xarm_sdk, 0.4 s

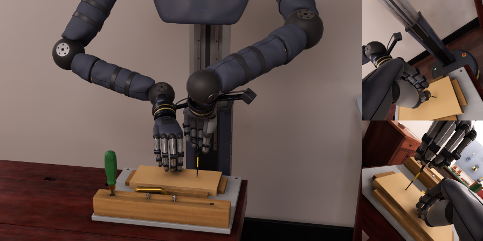R 432 -2 35, 36 14 -92, 87 32 39, 0, tips 15 44 123, 21 56 126, 4 55 125, -12 56 122, -27 58 110. L 466 79 113, -5 -5 -100, 98 18 -6, 5, tips 15 -37 125, 21 -56 126, 4 -57 126, -12 -55 121, -28 -59 109. Base. Camera 1688 273 652, -91 -19 -36, -20 98 -1
right.set_servo_cartesian([432.1, -1.7, 34.6, 157.3, -0.2, 110.2])
right.set_gripper_position(0)
right.move_thumb(14.8, 43.9, 122.9)
right.move_index(20.9, 56.0, 125.5)
right.move_middle(4.3, 54.9, 124.8)
right.move_ring(-12.4, 56.0, 121.6)
right.move_little(-27.5, 57.7, 109.6)
left.set_servo_cartesian([465.6, 78.7, 113.3, -176.5, 2.1, 100.4])
left.set_gripper_position(44)
left.move_thumb(15.3, -36.8, 124.7)
left.move_index(20.8, -56.5, 125.7)
left.move_middle(4.1, -56.9, 125.7)
left.move_ring(-12.4, -54.8, 121.3)
left.move_little(-27.6, -58.6, 109.4)
base.move(0.0, 0.0, 0.0)

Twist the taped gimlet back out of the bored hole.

right.set_servo_cartesian([430.2, -3.0, 29.3, 157.9, -0.1, 110.2])
right.set_gripper_position(153)
right.move_thumb(15.9, 23.1, 126.9)
right.move_index(20.8, 55.0, 125.3)
right.move_middle(4.1, 54.4, 124.6)
right.move_ring(-12.5, 56.2, 121.7)
right.move_little(-27.5, 58.2, 109.7)
left.set_servo_cartesian([461.7, 76.8, 110.2, -176.5, 0.9, 114.4])
left.set_gripper_position(0)
left.move_thumb(16.3, -50.6, 119.8)
left.move_index(20.4, -47.4, 122.5)
left.move_middle(4.1, -51.7, 123.3)
left.move_ring(-12.4, -48.4, 121.9)
left.move_little(-27.8, -50.3, 109.4)
